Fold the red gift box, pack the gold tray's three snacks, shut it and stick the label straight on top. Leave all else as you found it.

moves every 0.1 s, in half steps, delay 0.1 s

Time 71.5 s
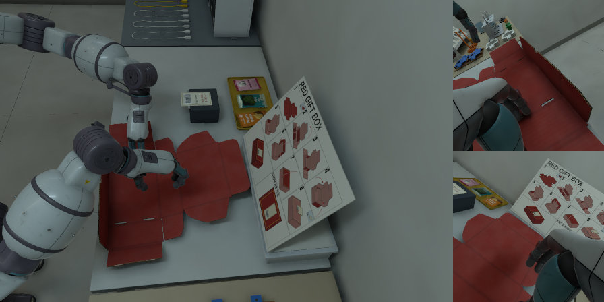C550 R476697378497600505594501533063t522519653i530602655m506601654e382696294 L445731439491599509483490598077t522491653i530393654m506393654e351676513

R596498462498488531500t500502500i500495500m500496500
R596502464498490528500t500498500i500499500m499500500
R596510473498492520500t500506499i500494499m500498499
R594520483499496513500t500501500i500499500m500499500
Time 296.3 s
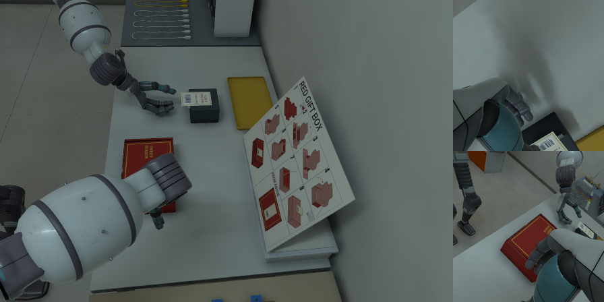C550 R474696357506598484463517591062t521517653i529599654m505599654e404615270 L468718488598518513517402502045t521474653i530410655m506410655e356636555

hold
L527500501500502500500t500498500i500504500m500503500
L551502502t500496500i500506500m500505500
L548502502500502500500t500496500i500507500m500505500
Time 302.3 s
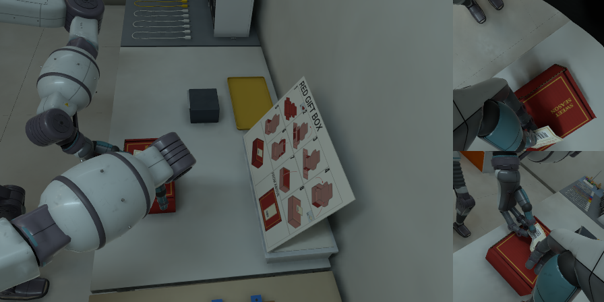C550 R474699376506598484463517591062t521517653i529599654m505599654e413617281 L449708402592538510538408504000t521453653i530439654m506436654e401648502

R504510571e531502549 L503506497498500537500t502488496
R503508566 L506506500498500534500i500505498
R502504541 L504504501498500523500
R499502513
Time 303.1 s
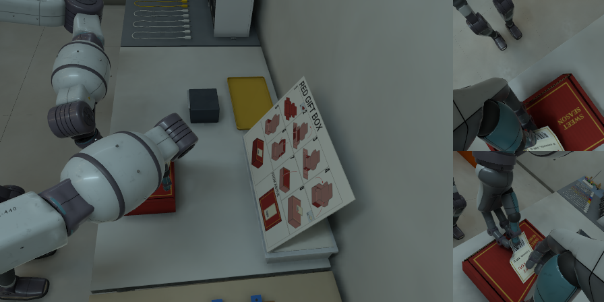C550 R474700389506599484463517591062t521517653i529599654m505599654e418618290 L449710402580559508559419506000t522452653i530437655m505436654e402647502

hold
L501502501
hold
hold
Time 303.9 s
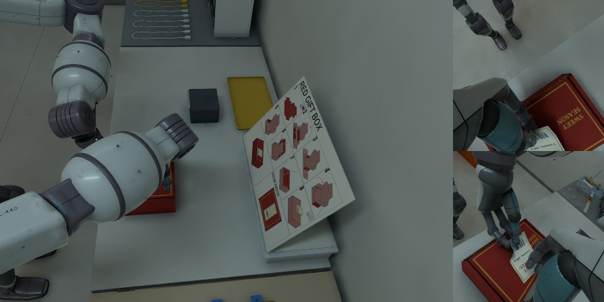C550 R475701389506599484463517591062t521517653i529599654m505599654e418618290 L450710402580559509559419506000t522452653i530437655m505436654e402647502

R489534528 L501500493500490500500
R492532526 L501498493500488500500
R492530514e506508511 L500500494500488500500t501493498i499506498m501503498
R492526503 L500500494500490500500
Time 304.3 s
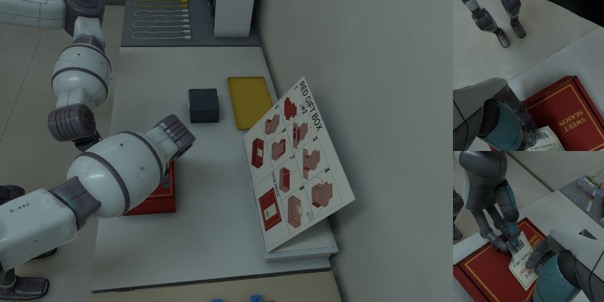C550 R472709395506598484463517591062t521517653i529599654m505599654e420622294 L450710401579559516558419511000t522452653i530437655m505436653e403648498

R494514500
hold
L500500500
hold
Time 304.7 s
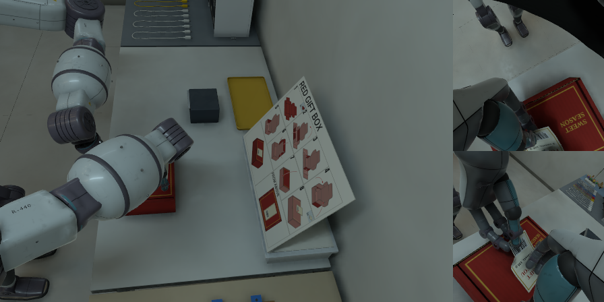C550 R472711395506599484463517591062t521517653i529599654m505599654e420622294 L450710400579559518558419513000t522452653i530438655m506436653e403648498

hold
hold
L499500496500496500500
L500500492500492500500
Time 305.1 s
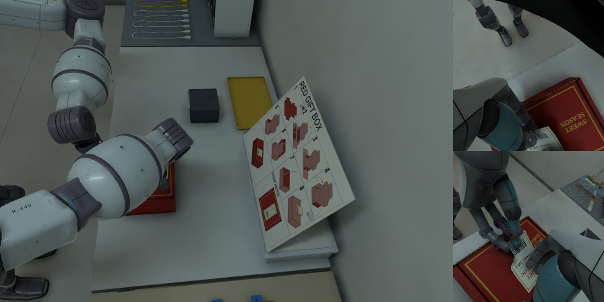C550 R472711395506599484463517591062t521517653i529599654m505599654e420622294 L450710400579559519558419513000t522452653i530438655m506436653e403649497

R501504499 L500500489500490500500
R501506496 L498500490500492500500
R500506497 L500500494500494500500
R500504497
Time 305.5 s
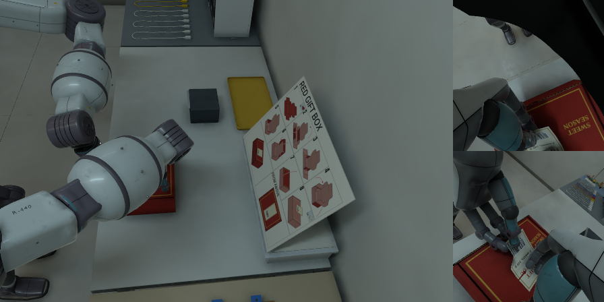C550 R472711395506599484463517591062t521517653i529599654m505599654e419623294 L449710398577559523557419517000t522452653i530438655m506436653e404650494

L500500500
Ri501500500
hold
R500502500499498499500m501501500
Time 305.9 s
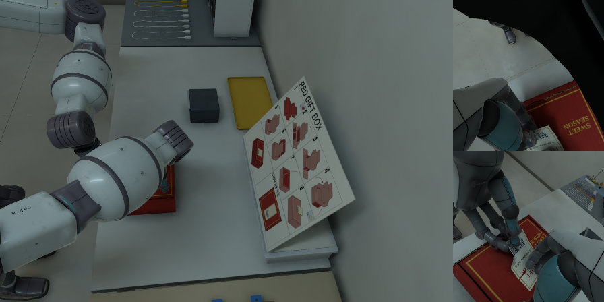C550 R472712395506599484463517591062t521516653i530599654m505599654e419623294 L449710398577559524557419517000t522452653i530438655m506436653e404650494

hold
hold
R499510499i500501501
R499518499
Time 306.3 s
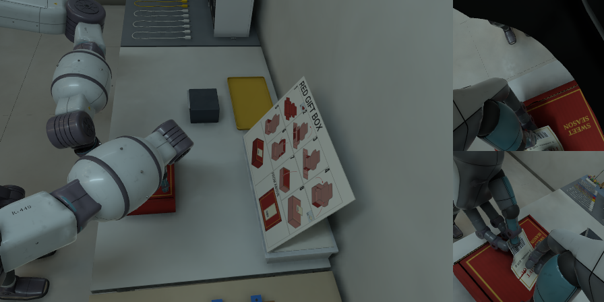C550 R472712395507598484462517591062t521516653i530599654m506599654e419623294 L449710398577559524557419517000t522452653i530437655m506436653e404650494

R499522499
R497528497
R499528496m499501501
Ri501506501 Lt501490497i499508497
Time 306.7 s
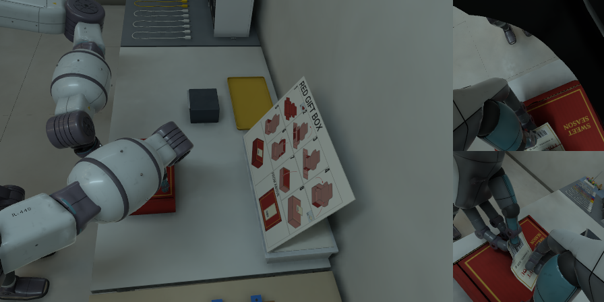C550 R472712395507599486462515591060t521516653i529595654m506598654e419624294 L449710398577559524557419517000t522453653i530437655m506437652e404650494

R500526494494500500500 Li499509497m500502500
Ri502508501 Lt501489497
Ri502509501 Lt501492498i500507498m500501500
Ri502510501m499503502 L503498500500500503500t500497499i500502499m500500499
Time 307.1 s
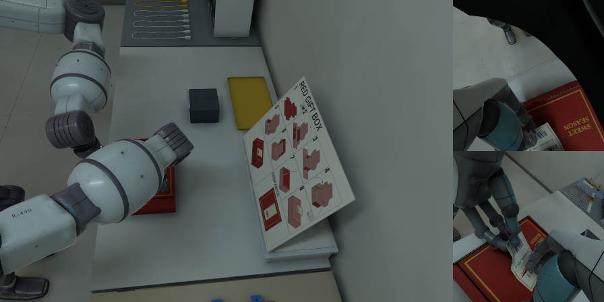C550 R472713395506599487462515591060t521516653i529595654m506598654e419625294 L449710398577559524557419517000t522453653i530437655m506438653e404650494

Ri502511501 L503496500499500507500t500500499i500499500m500499499
L503496500497500509500e501490504
Ri502512501m499504502 L503496500496500510500t500500499i500494501m500498500
Ri502513500 L500496500496500513500i500496501
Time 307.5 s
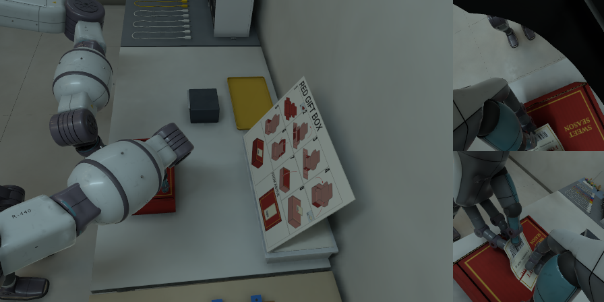C550 R472712395506599487462515591060t521516653i530596655m506598654e419625293 L449710398574564522561423519000t521456653i530438655m506436652e404648494

L496496499496500516500t500502500i500495500m500496500
Ri502514500m499504502 L493496499496500518500t500506500i500487500m500492501
L489496497495500517500t500507500i500482498m500492501
Ri502513500 L484496496495500514500t500504500i500482497m500493502
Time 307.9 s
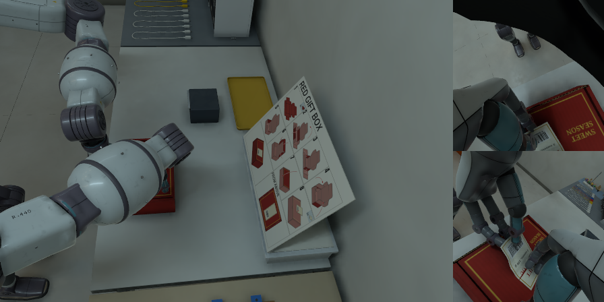C550 R471712395506599487462514591063t521516653i532600654m506599654e419625293 L448710399565573520570432521011t521460653i529428655m506428653e404649495

R501526496 L477494495497500511500t500500501i501485497
Ri499508501 L473492493t500498500m500498501
Ri498505501 L474494492i501494500
Ri498503501 L480496492i500508502
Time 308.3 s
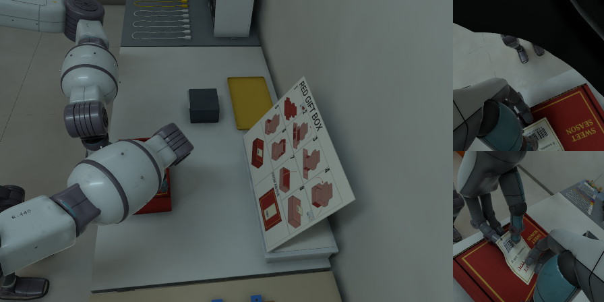C550 R471712395505599487461514591066t521516653i533606655m506600655e419625293 L445709399562576520573435522020t521460653i530414652m506425656e404650496

Ri497501501m498503502 Lt500499500i499511502
Ri497500501
Ri496499501 Li500504500m500499497
Ri496498500
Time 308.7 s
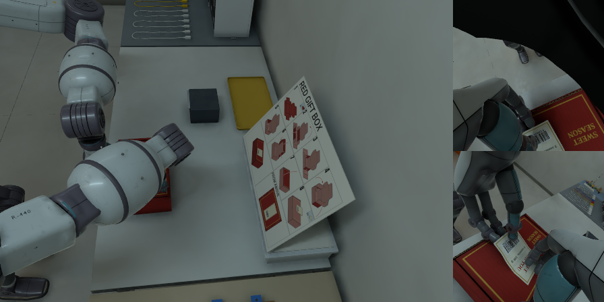C550 R471712395505599488461513591065t521516653i532605655m505599655e419625293 L444709398562576520573435522014t521459653i529424654m506425656e404650495

Ri496497500m500504501 L499500499499502501500m500500499
Ri496496499 Lm500500501
Ri496495500
R504524499493500496500i496495500m501504501 L487506502501504499500
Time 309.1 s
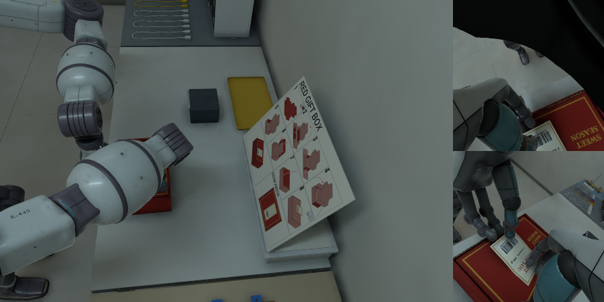C550 R471712395505599487461514591064t521516653i530603655m505598655e419625293 L442709398562576518573436522014t521459653i530425654m506424654e403650496

R497516503493496496500i497495500 L453510505501512493500
R493512504493496496500m501505501 L434522505503516491500
R494512503i499496500 L435534504501516493500
R497512500i500497500m500506501 L453552502501510496500
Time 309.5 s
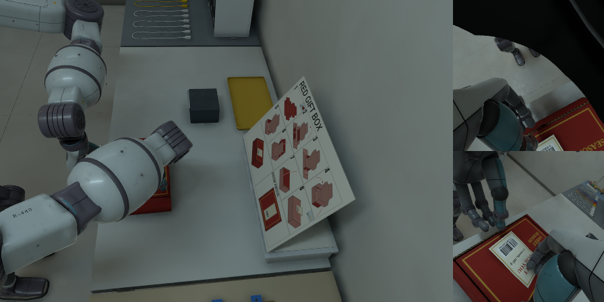C550 R470712396506599487459515590062t521516653i527599655m506598655e419625294 L432712398567573514572432515014t521459653i530425654m506424654e402652499

Rm500506501 L477568500501504499500
R490512496 L499562499
R473512493i501499500e497490492 L513536501
R457512492 L514514503
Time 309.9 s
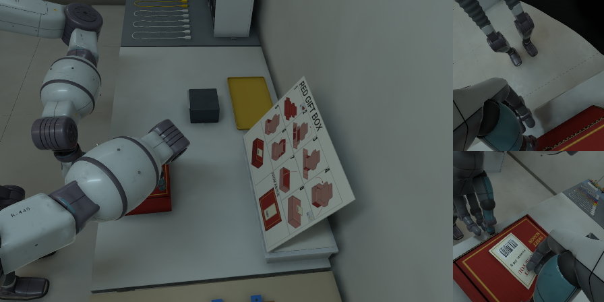C550 R468712396507599486460516590061t521516653i527596655m505599654e419624293 L428724398569572512571430512014t521459653i530425654m506424654e399658499

R452512490i502502500
R452510490i502502500
R453510491i502502500m501505501
R455512492e493492485
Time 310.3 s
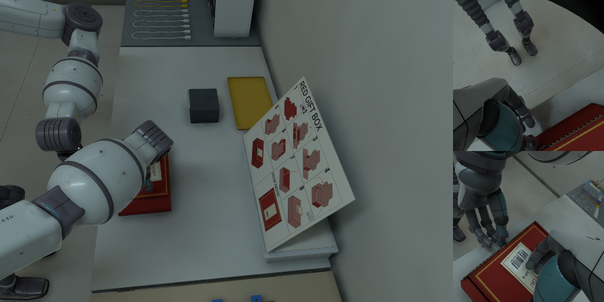C550 R457713394508599486460516590062t521516653i529598655m506600654e415623286 L429725398568572512571431512014t521458653i530425654m506424654e398658499

R453510491i501501500
R463510492i501502500
R482508496 Lt500501500
Rm501503501
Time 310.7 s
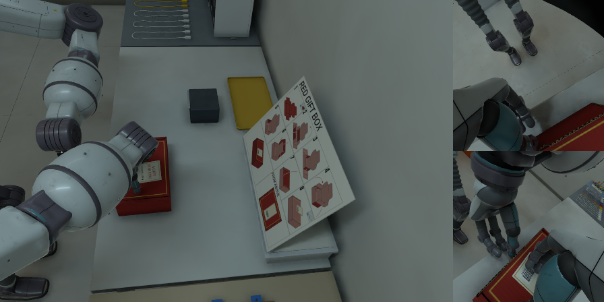C550 R451713393508599486460516590063t521516653i530599654m506601654e414621283 L429725398568572512571431512014t521458653i530425654m506424654e398659499

R499508499
hold
Rm500502502 Lt500501501
Lt500502501
L501502499
Ri499500500m500502501 L501504499
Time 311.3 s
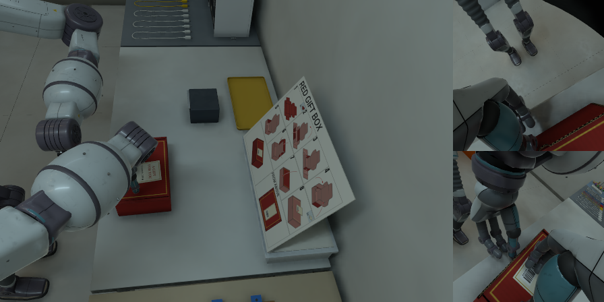C550 R450713393508599486459516590063t521516653i530600654m506600655e414621283 L429725398568572512571431512014t521458653i530425654m506424654e398659499

Rm500502501
hold
hold
R500470480t500497500i500503500m500506501 L476476507t500506500i500497500m500497500
R498434462t500493500i500507500m500510500 L454448516t499511500i500493500m500493500e499476524
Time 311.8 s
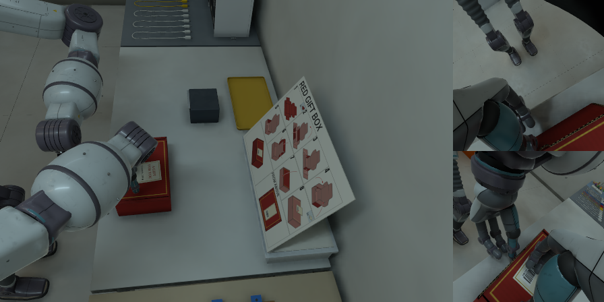C550 R450713393508599486459516590063t521516653i529600654m506600655e414622283 L429725398568572512571431512014t522459653i530425654m506424654e398659499

R496422438497500500500t500490500i500510500m500510499 L457428530t500511500i500490500m500490500
R490436418t501491500i500509500e455466440 L468422544t500510500i500489500m500489500
R491446408e448470436 L481424554t500509500i500489500m500489500
R496448407e442476433 L488428561
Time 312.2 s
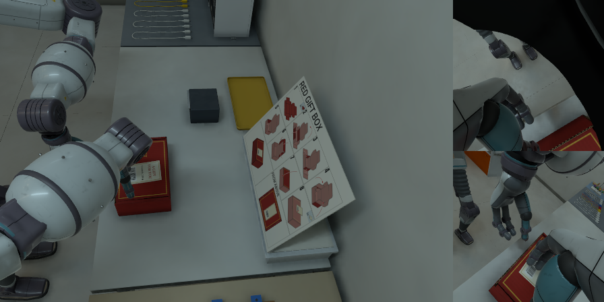C550 R449697378508598484459518590084t521506653i530610654m506612655e403613268 L420708406569572511571430512039t521472653i530413654m506413654e397649510

R496448407e441480437 L493436571t500504500
R493446407t500499500e440482442 L494442578
R491444408e438482446 L496444582
R491450414e444486454 L496448585
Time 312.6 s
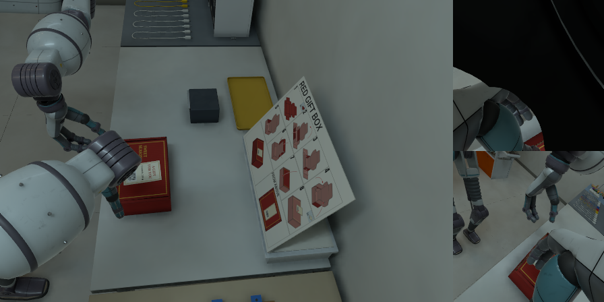C550 R448685357508598485459517590087t522505653i530611654m506612655e390609255 L419695421569572511571430512049t521477653i530407654m506407654e389640526

R496468446499502501500 L499448585
R501492482 L498454576
L501474548
L503492517
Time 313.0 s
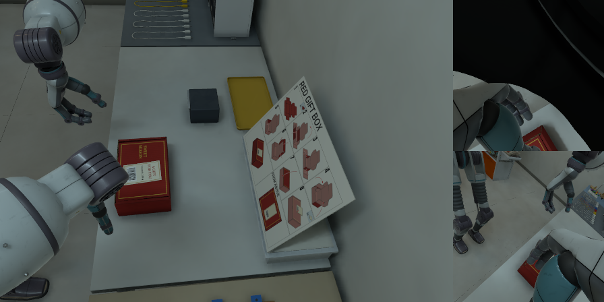C550 R447680348508598484460517590087t522504653i530611654m506612655e385608251 L417684438569572511571430512049t521477653i530407654m506407654e378633539

hold
hold
hold
hold
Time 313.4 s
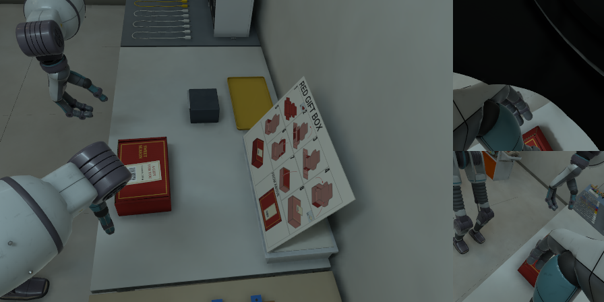C550 R447680348507598484460518590087t522504653i530611654m506612655e385608252 L418684439568572512571431512049t521477653i530407654m506407654e379633539

R500500503 L500500503
R500500503
hold
hold
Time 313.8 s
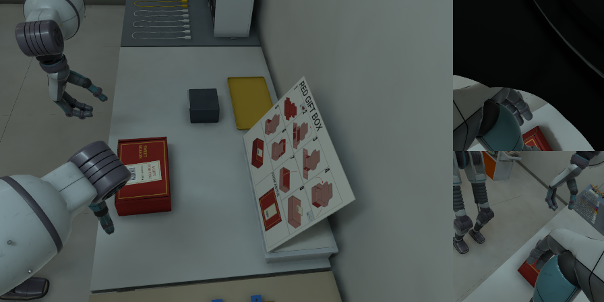C550 R447680348507598484460518590087t522504653i530611654m506612655e385608252 L418684439568572512571431512049t521477653i530407654m506407654e379633539

R505522530t500501500i500498500m500498500
R508544561t500505500i500494500m500495500
R511556575500498500500t500508500i500491500m500492500e552512542
R513554573t500511500i500494500m500490500e552512547
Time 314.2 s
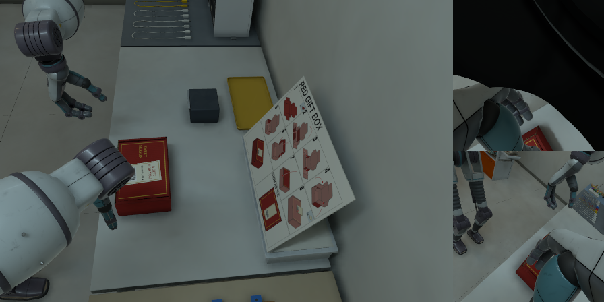C550 R448686356507598484460518590081t522507653i529607654m506609655e393610258 L417683439568572512571430512049t521477653i530407654m506407654e379633539

R510550571t500504500i500495500m500495500e549516547
R508548569t500503500i500496500m500495500e546518547
R507554568t500499500i500499500m500499500e546524550
R511552569t500507500i500496500m500497499e543524553
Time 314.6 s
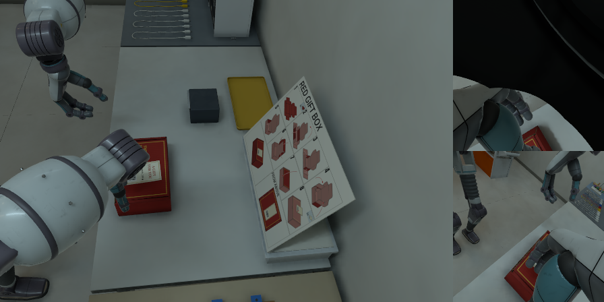C550 R450696370507598484459518590068t522513653i529601654m506602655e401613266 L418684439568572512571431512049t521477653i530407654m506407654e379633539

R510560568t499500500i500499500m500499500e541528553
R508562561t499500500e535530547
R503556534t499500500e520528531
R502540510t500501500
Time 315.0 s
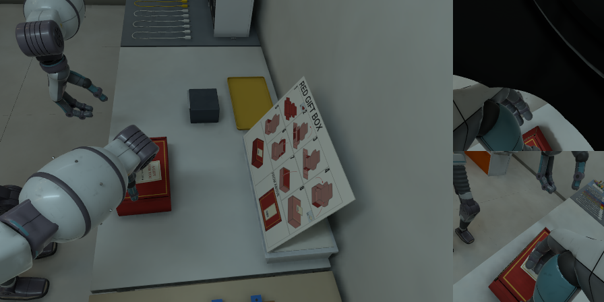C550 R452710386507598484459518590064t521515653i529599654m506600655e411620280 L418684439568572512571431512049t521477653i530407654m506407654e379633539

R500522497
R499508496
R499496496
R506482497
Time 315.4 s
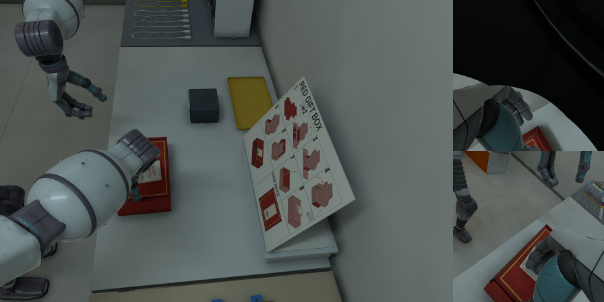C550 R452713386507599485459517590063t521516653i529599654m506599654e411621279 L417684439569572512571430512049t521477653i530407654m506407654e379633539

R534476505
R560482513e525492535
R572496517e532500548
R572508517e529510548
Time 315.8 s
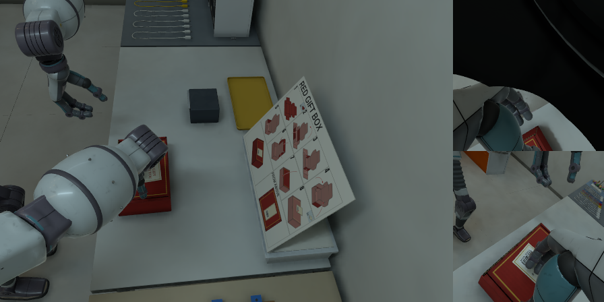C550 R461709388507599485459517590063t521516653i529599654m506599655e415620285 L417684439568572512571430512049t521477653i530407654m506407654e379633539

R545522511e518514534
R516528501 L500500500
R500520497
R496510496499500499500
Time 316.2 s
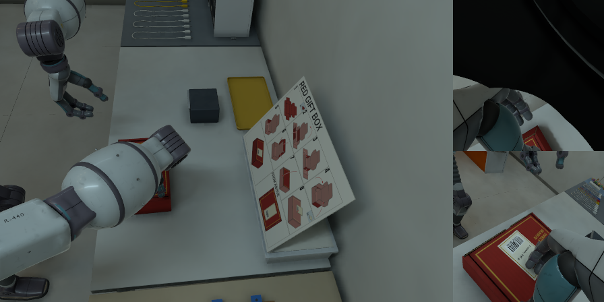C550 R469712390507599485459516590063t521516653i529599654m506599654e417623290 L418684439568572512571430512049t521477653i530407654m506407654e379633539

R499498496
R499486501
R498480523i501500500
R492482545
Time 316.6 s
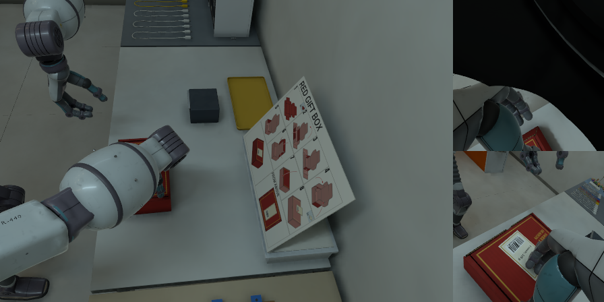C550 R469711391507599484459517590063t521516653i529599654m506599655e418622290 L418684439568572512571431512049t521477653i530407654m506407654e379633539

R488496558e520494536
R491508555e519498538
R496522533e512508525
R499526510
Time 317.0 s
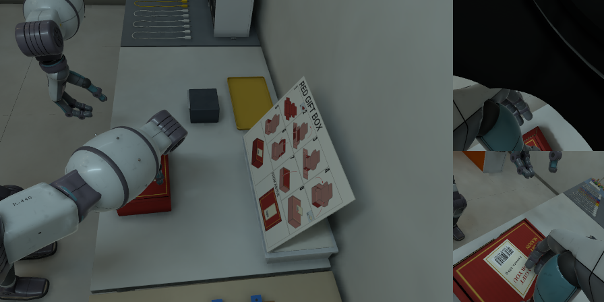C550 R467710402507598484459518589063t521516653i530599654m506599655e421622298 L417684440569572512571430512049t521477653i530407654m506407654e379633539

R497522497
R499510496
R500498497
R494486497i500501501
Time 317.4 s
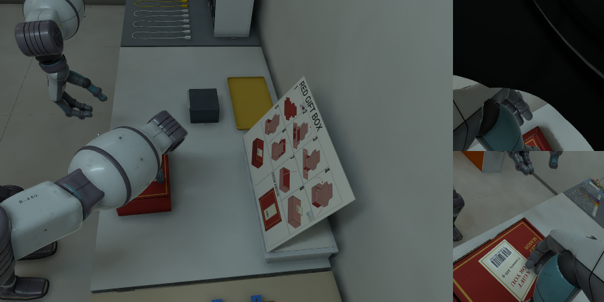C550 R467712402507599485459517590062t521516653i530599654m506598654e421623298 L417684439569572512571430512049t521477653i530407654m506407654e379633539

R469480492m500501500
R439482485e482480464
R423494482i500499500e478484457
R428506483e480492461
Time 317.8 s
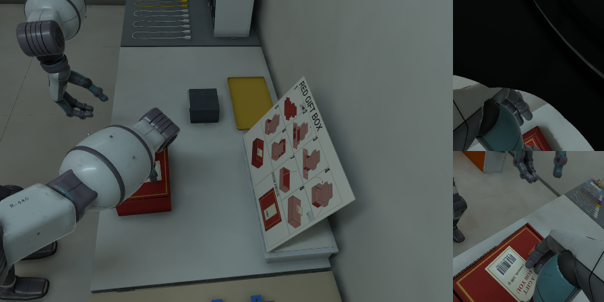C550 R458709400508598484459518590063t521516653i530600655m506600655e418619291 L418684439568572512571430512049t521477653i530407654m506407654e378633539

R456526491
R489530497
R501522501
hold
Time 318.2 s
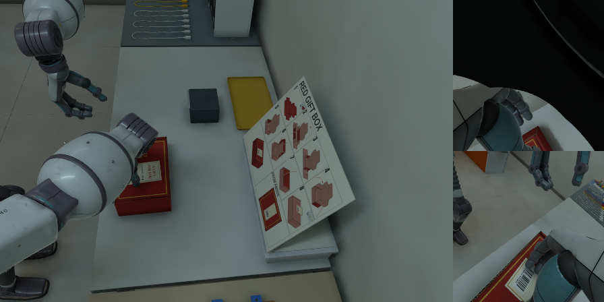C550 R450713399507599484459517590062t521516653i531598655m506599654e417621288 L417683439569572512571430512049t521477653i530407654m506407654e379633539

Ri499502500
hold
R501510499
Ri499503500
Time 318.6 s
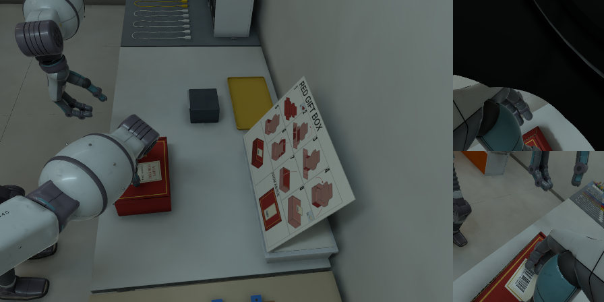C550 R450713399507599485459516590062t521516653i530598655m505599654e416622288 L417684439568572512571430512049t521477653i530407654m506407654e379633539

R501504496t500499500i499505500m500503501
R497472483t500495500i499509500m501508501
R492440468t500492500i499514500m501512501e482462466
R485430444t500490500i500510500m500511500e468458447
R476446421t500492500i501505500m500506500e454470433
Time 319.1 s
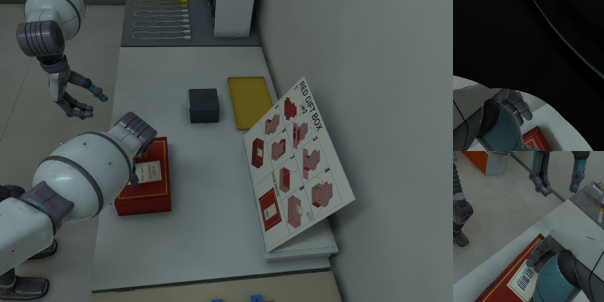C550 R449705394508598484459517590078t521511653i529609655m506608655e412616280 L418684439568572512571431512049t521477653i530407654m506407654e379633539

R472456411e444478426
R473454410e439480427
R474458411e438482432
R476456413e437484436
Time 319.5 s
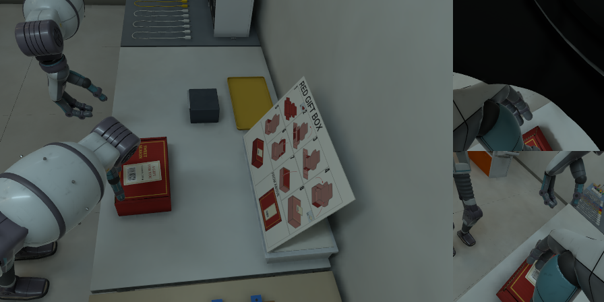C550 R444695377508598484459517590087t521505653i530612655m506612655e402612268 L417684439569572512571430512049t521477653i530407654m506407654e378633539

R476454413e434486439
R473456413e431488442
R473454410e425490442
R475458417e431490450
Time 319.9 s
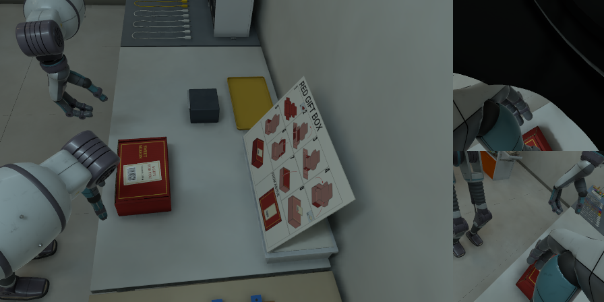C550 R437685355508598484459517590087t521504653i530612655m506612655e383609250 L418684439568572512571431512049t521477653i530407654m506407654e378633539

R485474449e458496471
R497492483e487500493 Le499494501
hold
hold
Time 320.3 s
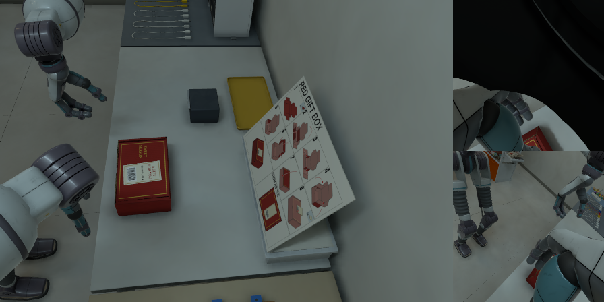C550 R434680346508598485459517590087t521504653i530612655m506612655e377608246 L417684439568572512571430512049t521477653i530407654m506407654e379633539

hold
hold
R500498497
R500498497
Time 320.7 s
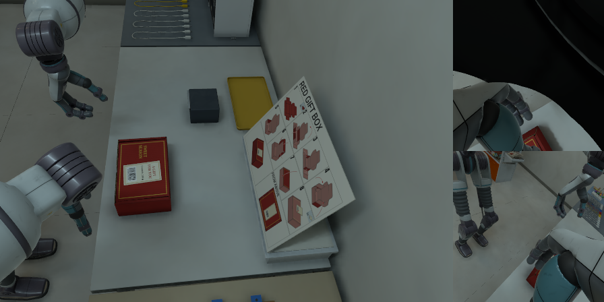C550 R435680346507598484459518589087t521504653i530612655m506612655e377608246 L418684439568572512571430512049t521477653i530407654m506407654e379632539

R501498499
hold
hold
hold
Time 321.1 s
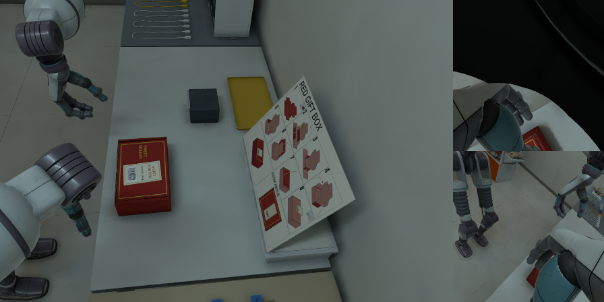C550 R435680346507598484459518589087t521504653i530612655m506612655e377608246 L418684439568572512571431512049t521477653i530407654m506407654e379633539

hold
hold
hold
hold
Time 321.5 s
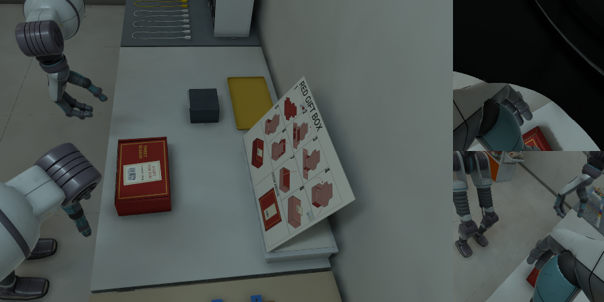C550 R435680346507598484459518589087t521504653i530612655m506612655e377608246 L418684439568572512571431512049t521477653i530407654m506407654e379633539

hold
hold
hold
hold
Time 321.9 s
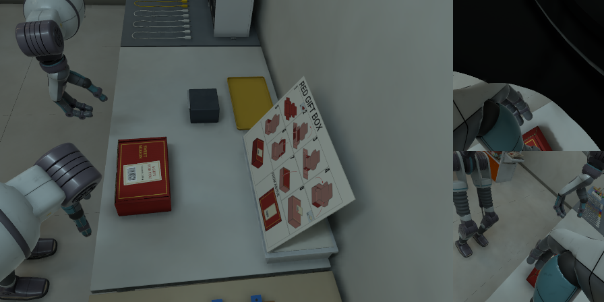C550 R435680346507598484459518589087t521504653i530612655m506612655e377608246 L418684439568572512571431512049t521477653i530407654m506407654e379633539

done
